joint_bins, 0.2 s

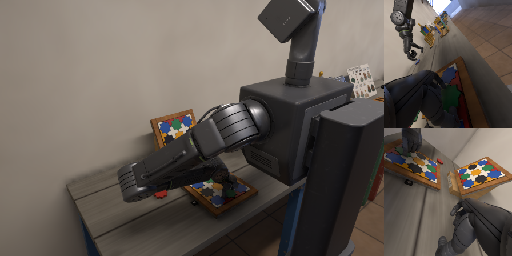R joints 65 74 -99 107 99 -30 -41, 424 -274 67, -1 0 -100, 51 86 0, 31, tips 13 9 92, 13 70 92, 6 36 62, -8 34 56, -18 33 50. L joints 46 40 -102 128 19 -48 33, 263 -2 25, 0 -2 -100, -32 95 -2, 27, tips 13 -13 91, 13 -67 91, 6 -37 53, -9 -35 47, -18 -35 43. Torso joints 802. Base. Camera -315 619 695, 73 -55 -41, -60 -80 0

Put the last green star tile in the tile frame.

128 128 128 128 128 128 128 99 128 128 128 128 128 128 128 128 128 128 128 128 128 128 128 128 128 128 128 128 128 128 84 127 133 129 128 123 129 128 128 128 128 128 128 128 128 128 128 128 128 128
